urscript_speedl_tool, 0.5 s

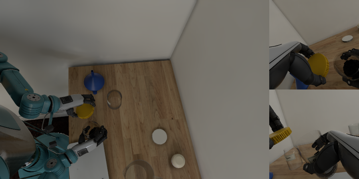R -93 885 208, 23 41 88, 94 -33 -9, 56, tips 15 12 124, 21 82 124, 4 84 125. L -137 801 267, 30 95 -2, -79 24 -57, 68, tips 14 -6 124, 21 -89 126, 3 -89 125. Camera 993, 9 90 42, 100 -10 0

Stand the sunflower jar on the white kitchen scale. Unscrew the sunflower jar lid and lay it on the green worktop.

speedl(in_tool([-0.036, -0.032, -0.125, 0.63, 0.16, 0.11]), a=5) # right
rq_move(146) # right
set_thumb([0.000, 0.000, 0.000]) # right
set_index([0.000, 0.000, 0.000]) # right
set_middle([0.000, 0.000, 0.000]) # right
speedl(in_tool([-0.146, 0.012, 0.134, -0.31, -0.29, -0.17]), a=5) # left
rq_move(114) # left
set_thumb([0.002, -0.001, 0.001]) # left
set_index([0.000, -0.002, 0.002]) # left
set_middle([0.004, 0.001, -0.001]) # left
